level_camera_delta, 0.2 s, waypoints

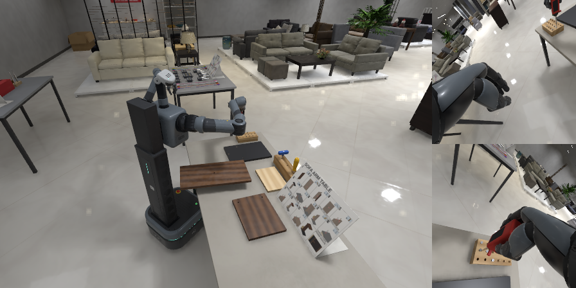R 183 858 1666, 3 100 -1, 14 0 99, 35, tips 17 23 123, 26 75 124, 6 75 125, -15 69 121. L -405 729 1927, 0 100 -1, -90 -1 -43, 11, tips 17 -33 124, 25 -60 125, 6 -61 125, -14 -60 121. Base. Camera 1799, -1 56 83, 100 1 0

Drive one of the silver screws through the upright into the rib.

R500505500500500501485t507545479i498471491m500480494r500498500 L501500501500500500499t500500500i500500500m500500500r500500500 B500500500
